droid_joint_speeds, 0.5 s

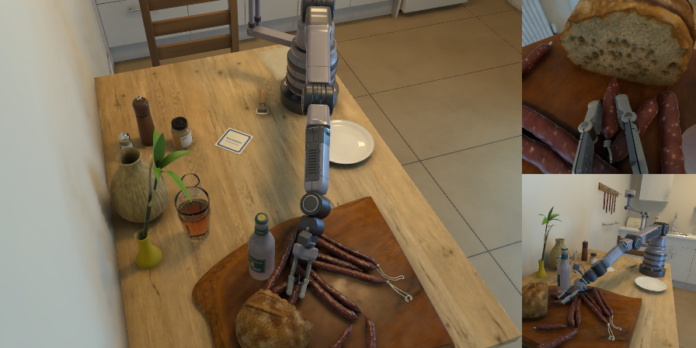R joints -24 96 22 119 -13 54, 729 277 63, 82 15 -55, 30 -93 19, 16. Camera 1215 435 1033, -59 -30 -75, -46 89 0

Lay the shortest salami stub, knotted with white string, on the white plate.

[-0.01, -0.43, 0.82, -1.77, 0.00, 1.83, 0.87]
